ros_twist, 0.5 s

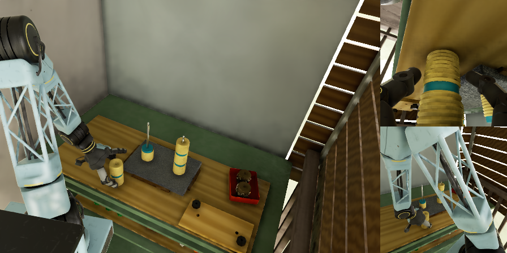R 461 -27 54, 8 -52 -85, 99 16 -1, 71, tips 0 -49 176, 30 124 157, 0 46 178, -30 125 157. Camera -344 -345 1062, 77 3 -64, 13 -98 12

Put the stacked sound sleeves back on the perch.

twist: {linear: {x: 0.000, y: 0.000, z: 0.000}, angular: {x: 0.00, y: 0.00, z: 0.00}}
gripper: {position: 0.053}
thumb: {thumb_x: 0.000, thumb_y: 0.022, thumb_z: 0.000}
index: {index_x: 0.000, index_y: 0.000, index_z: 0.000}
middle: {middle_x: 0.000, middle_y: -0.022, middle_z: 0.000}
ring: {ring_x: 0.000, ring_y: 0.000, ring_z: 0.000}
